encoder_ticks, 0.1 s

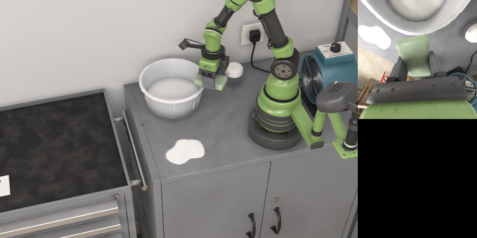R joints 31 18 136 -9 30 -1, 181 -113 165, -1 -1 -100, -59 -81 1, 49. Camera 618 1176 1347, -18 -69 -71, -97 26 -1
2404,2255,3594,1942,2390,2035,49

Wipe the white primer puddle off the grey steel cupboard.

2225,2338,3506,1953,2396,2344,40
